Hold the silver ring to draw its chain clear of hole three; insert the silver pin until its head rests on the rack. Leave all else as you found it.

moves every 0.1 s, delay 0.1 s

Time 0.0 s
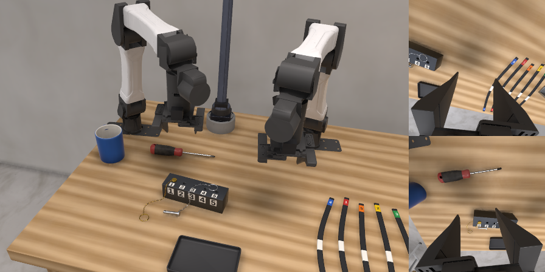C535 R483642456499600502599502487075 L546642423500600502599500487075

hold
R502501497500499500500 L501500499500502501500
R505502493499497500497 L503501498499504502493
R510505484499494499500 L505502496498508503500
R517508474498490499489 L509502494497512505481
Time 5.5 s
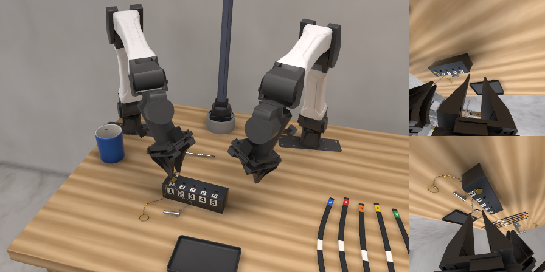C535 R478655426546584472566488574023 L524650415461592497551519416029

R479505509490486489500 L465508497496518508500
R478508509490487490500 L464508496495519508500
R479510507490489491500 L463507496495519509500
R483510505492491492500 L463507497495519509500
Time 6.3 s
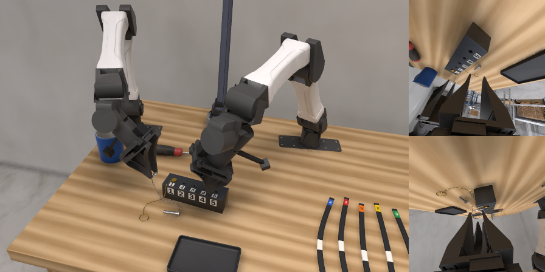C535 R466660430569567473542493591023 L496656413443582510499512401026

L465510498496519508500
L466511498496518508497
L471515498496515507500
L478519500497512505500
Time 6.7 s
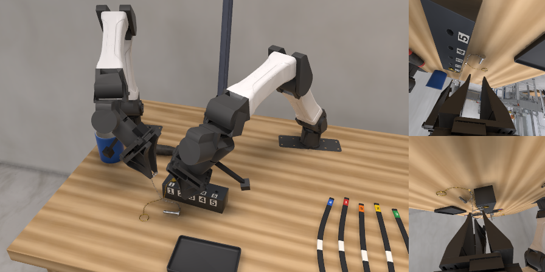C535 R466660430569567473542493591023 L483659412438576520474504403023

L484522500498509503500
L489522500499506502500
L494517501
L497510501
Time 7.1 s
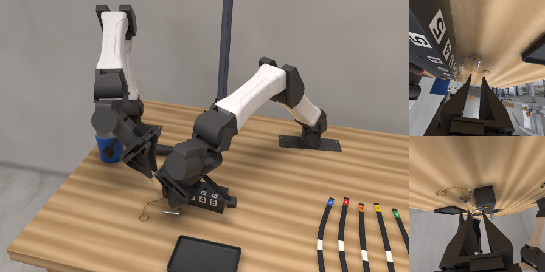C535 R466660430569567473542493591023 L477668412437574524464500407023

hold
hold
L498506503501501501500
L496510505501502501500
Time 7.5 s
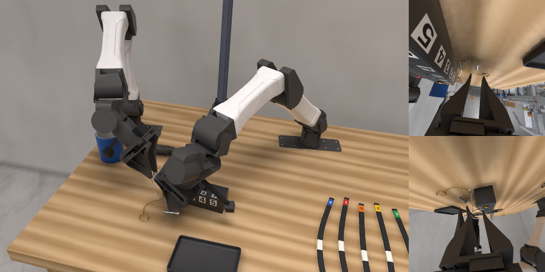C535 R466660430569567473542493591023 L477668411437573524464500407023

L496513507
L496514506
L498514504500501501500
L499512502
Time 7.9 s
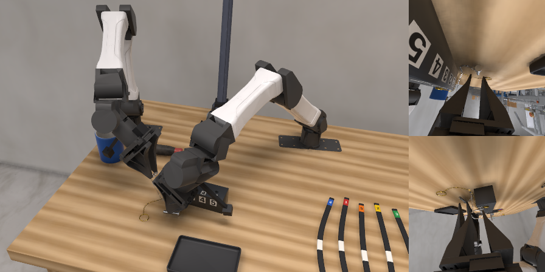C535 R465660430569567473542493591023 L476673413436573526463500407023

L499508502
L499504501
L499504501500500500477
hold
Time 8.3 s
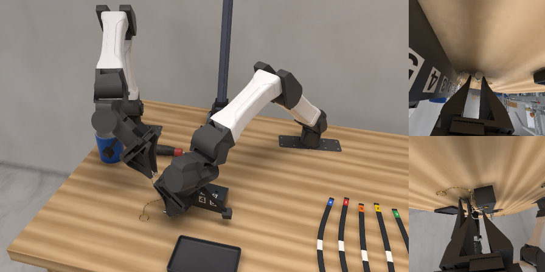C535 R466660430569567473542493591023 L476675413436573526463500407021

hold
hold
hold
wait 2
L500499501502499499500
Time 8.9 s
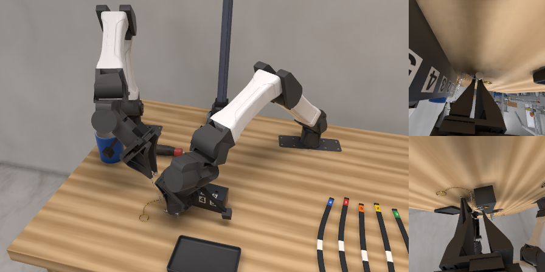C535 R466660430569567473542493591023 L476675413436573526463500407006

R500501500 L500493501503497498500
L498481502505494497500
R500500498 L499473499507491496500
R501499497 L500470501509488495500
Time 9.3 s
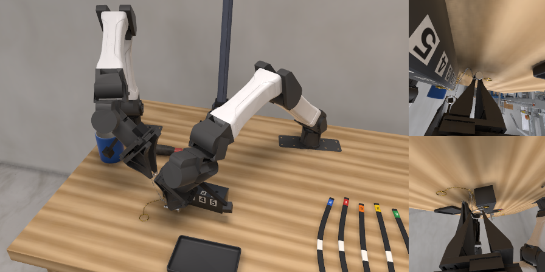C535 R466660430569567473542493591023 L476668413437574525470507405006

R501498495 L502472505510487494500
R501497494 L507475507512486493500
R501497493 L508478508513485492500
R502497494 L509481508513485492500
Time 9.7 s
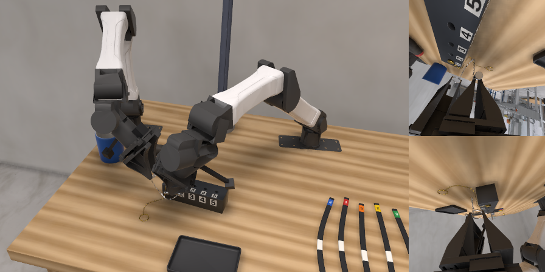C535 R466659428569567473542494591023 L478658415439575525490524403006

R502497494 L509484507513484492500
R502497494 L509488506513484492500
R502497494 L508492505513484492500
R502497494 L507496504513484492500
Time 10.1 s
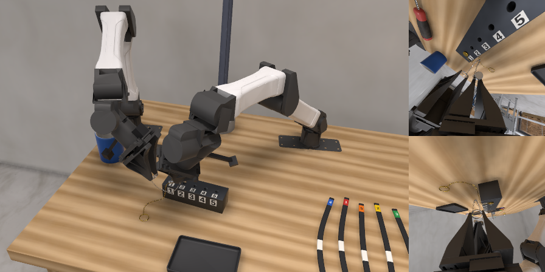C535 R467658426569567473542494591023 L481652418441577526513540409006

R502497494 L506499504513484492500
R502497494 L506501503513485492500
R502497495 L506501503512485492500
R502497495 L506501503512484492500
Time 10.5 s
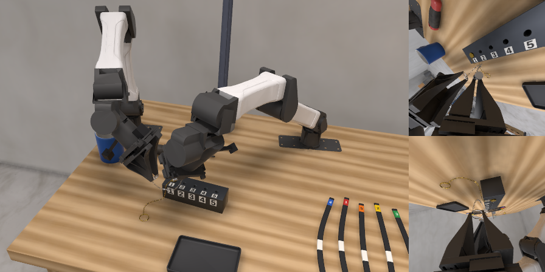C535 R468657424570567473542493591023 L484652420444578527535552422006

R501498494 L506502504513484492500
R501498494 L506501504513484493500
R502498495 L505498504512485493500
R502497495 L506498505512485493500
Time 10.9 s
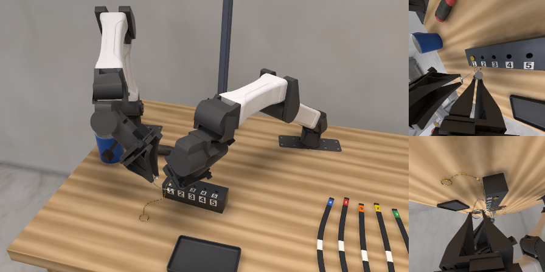C535 R468656422570567473542493591023 L486653421447579529556559442006

R502497494 L505497505512485493500
R502498494 L506497504512484493500
R502498494501501501500 L505497504512484493500
R502498495 L506496504512485494500
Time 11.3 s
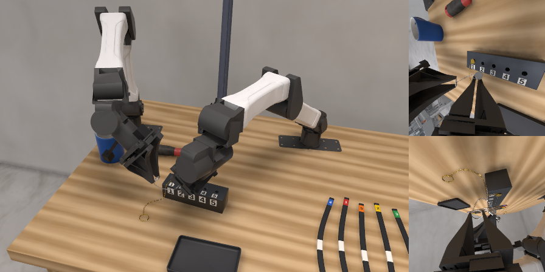C535 R469655420569567473542493590023 L488653423449580531573560466006

R502497495 L505496504512486495500
R501497494 L504496503512485494500
R501498494 L502496503512484493500
R502498495 L501496502512484494500
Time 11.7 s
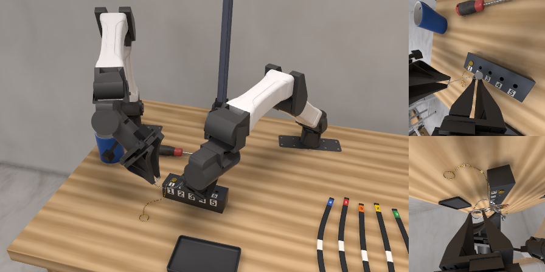C535 R469653417569567473542493590023 L490653425450579535583555495007

R502498495 L501497502512485494500
R502497494 L501497502512485494500
R502497493 L501497502512484493500
R501497493 L502497502512484493500
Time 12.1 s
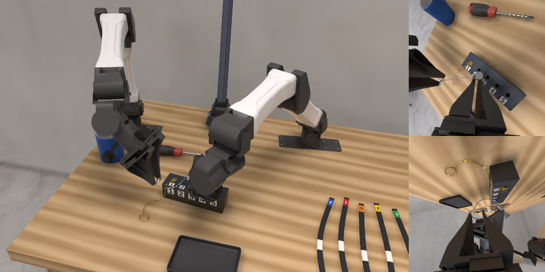C535 R470652415569567473542493590023 L490653426450578537587545521007

R501498494 L502497501512484494500
R502498495 L501497501513485494500
R502499495 L501497501513485494500
R501499496 L500497502512484493500
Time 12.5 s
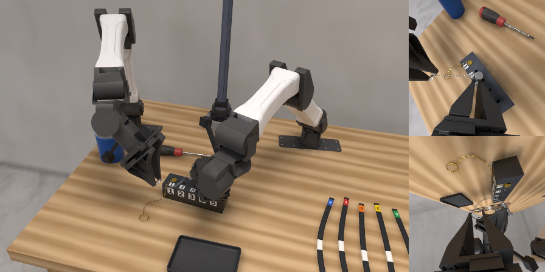C535 R471651414569567473542493590023 L491654426450577540584533542007

L501498502512484493500
L501498502512484493500
L501497501512485494500
R500500499 L501497501512485494500
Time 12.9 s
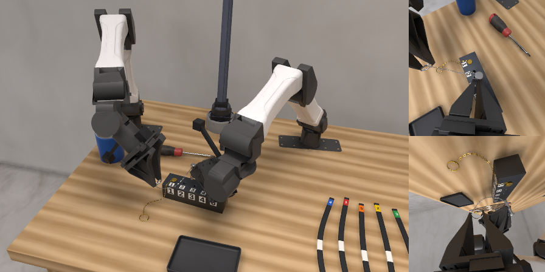C535 R471651413569567473542493590023 L491654427449575542576515564007

L501497501511486494500
L501499501509489496500
L501502500506492498500
L501504499503496499500
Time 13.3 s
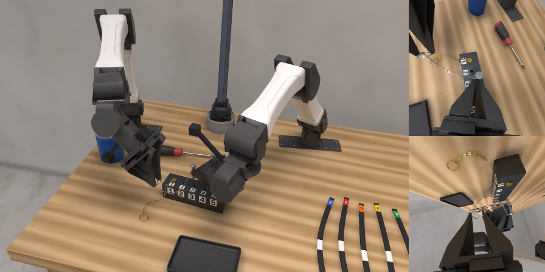C535 R471651413569567473542493590023 L492656427448574544565501576007

L501504498
L501502498
L500503499
L500503500
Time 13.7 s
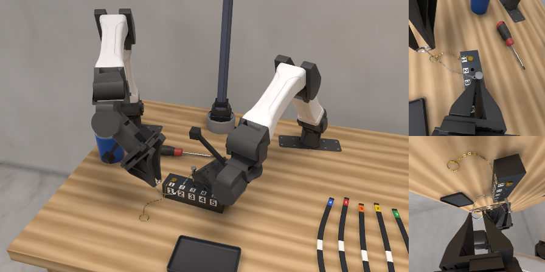C535 R471651413569567473542493590023 L492656427448574543565501576007

hold
hold
hold
hold
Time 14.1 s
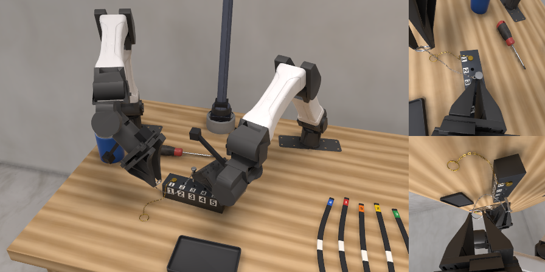C535 R471651413569567473542493590023 L492657427448574543565501576007

hold
hold
hold
hold
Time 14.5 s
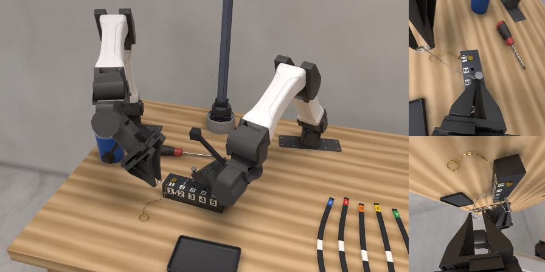C535 R471651413569567473542493590023 L492657427448574543565501576007

hold
hold
hold
hold
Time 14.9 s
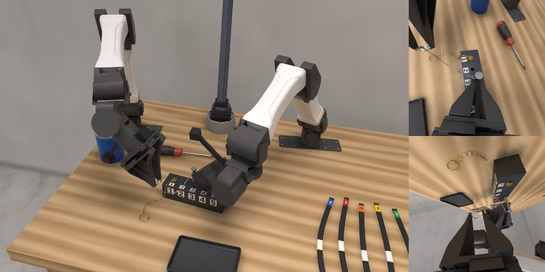C535 R471651413569567473542493590023 L492657427448574543565501576007

hold
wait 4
L501504498501499501500
L501506497
L502507497502500501500
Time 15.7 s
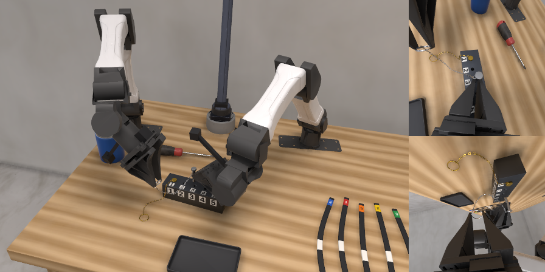C535 R471651413569567473542493590023 L492658426447573543564501577007

L501507498
L501507498
L501505498501500501500
L501506499
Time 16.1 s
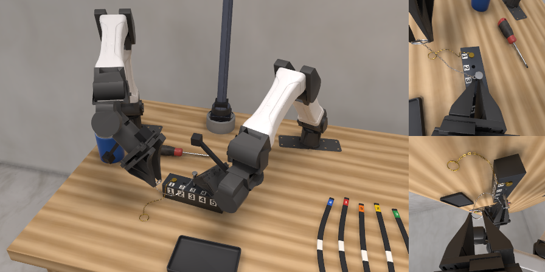C535 R471651413569567473542493590023 L493660426447573544564500576007

L500508500
L500509500
L501509499
L501506499
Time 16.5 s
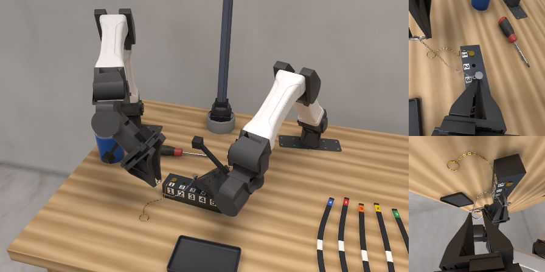C535 R471651413569567473542493590023 L493662426447572545565500576007

hold
hold
L500503500500500500513
hold
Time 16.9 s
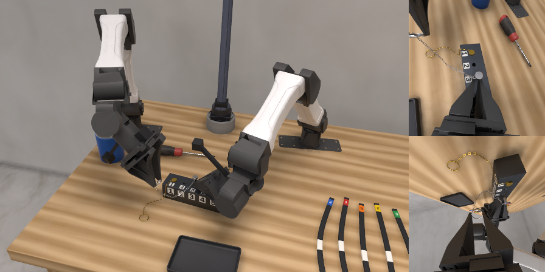C535 R471651413569567473542493590023 L493663426447572545565500576007

L501503498501499500500
L501502499
L501502499
L502502498
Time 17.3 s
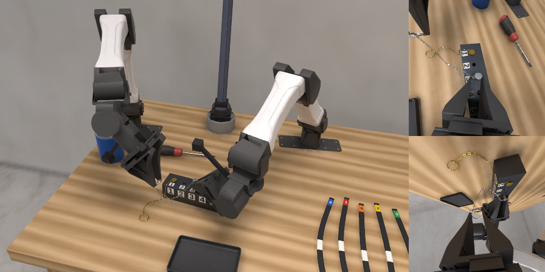C535 R471651413569567473542493590023 L493663426447572545564500577020

L505501495
L509499492
R501501500501500502500 L513494488500499501500
R502503500502500504500 L516487487499498501500
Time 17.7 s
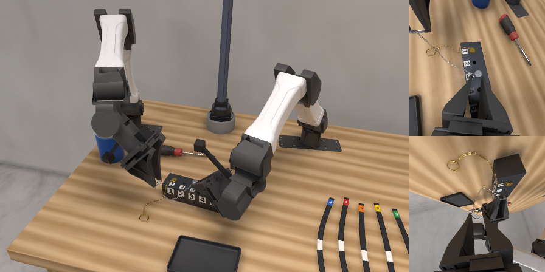C535 R471651413569567473542493590023 L495662424446572545564500577020

R503506499504500508500 L521480486498496501500
R504509499506499513500 L527473486496492502500
R505511499507499517500 L529469486494488503500
R505511499508500519500 L529469488493487503500
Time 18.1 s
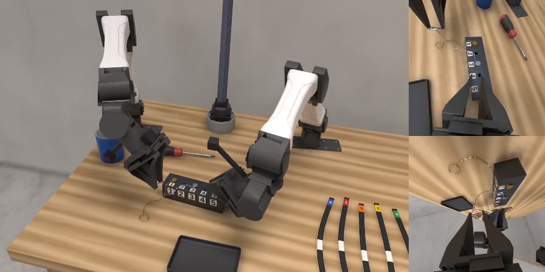C535 R472654413557579478543494590023 L506653417440572535556505583020

R505512499508500519500 L522475491495489503500
R505511499508499518500 L514485495497493502500
R505512501508499518500 L508494497
R505514501508500519500 L504497499
